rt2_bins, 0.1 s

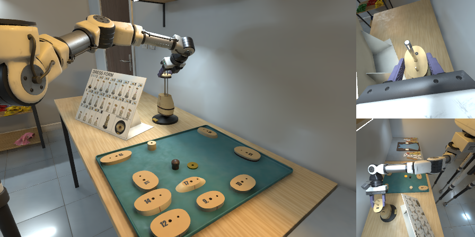R 847 391 261, -3 77 -64, 100 4 0, 56. Base. Camera 280 -532 447, 54 76 -37, 82 -57 2

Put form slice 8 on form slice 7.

0 128 128 112 128 128 128 136 128 128 128
